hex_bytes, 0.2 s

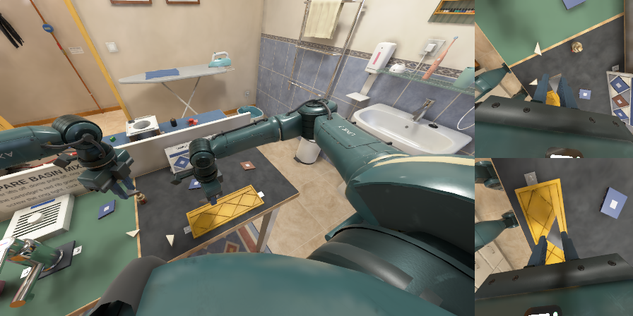R -90 478 302, 0 100 1, -49 -1 87, 28. L -328 395 271, 0 100 -1, 15 1 99, 21. Base. Camera 1408, 0 69 72, 100 0 0

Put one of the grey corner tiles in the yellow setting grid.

7E77C595F800800800CDC800800800800800800DE1800800800
